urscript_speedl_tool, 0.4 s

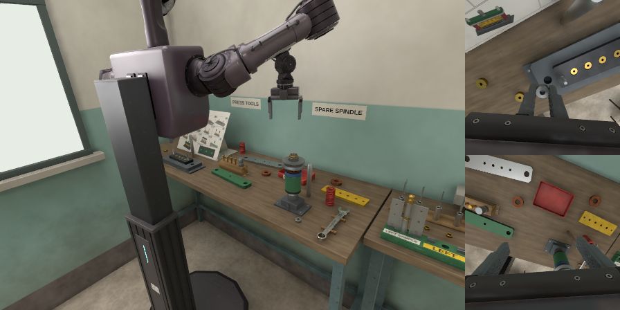R 206 243 1002, 0 100 0, 94 0 -34, 110. L -418 438 1403, 0 100 0, 27 0 -96, 20. Base. Camera 561, -3 37 93, 100 8 0

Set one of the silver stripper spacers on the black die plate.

speedl(in_tool([0.000, 0.002, 0.001, 0.00, 0.00, 0.00]), a=5) # right
rq_move(0) # right
speedl(in_tool([0.007, 0.101, 0.034, 0.02, 0.00, 0.00]), a=5) # left
rq_move(255) # left
set_base([0.000, 0.000, 0.000])
